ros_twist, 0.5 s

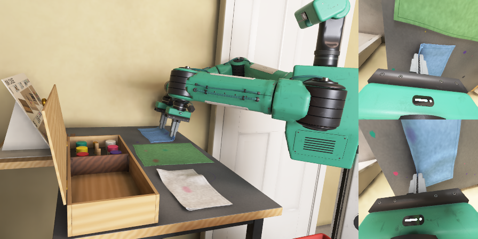R 745 -237 23, 15 14 -98, 72 67 21, 2. L 633 -117 24, 16 14 -98, 71 67 21, 2. Base. Camera 150 1051 351, 36 -91 -20, -93 -37 6

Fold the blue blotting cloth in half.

right_twist: {linear: {x: 0.001, y: 0.003, z: 0.003}, angular: {x: -0.14, y: 0.15, z: 0.00}}
right_gripper: {position: 0.004}
left_twist: {linear: {x: 0.000, y: 0.006, z: 0.002}, angular: {x: -0.13, y: 0.14, z: 0.00}}
left_gripper: {position: 0.004}
cmd_vel: {linear: {x: 0.001, y: 0.000}, angular: {z: 0.001}}
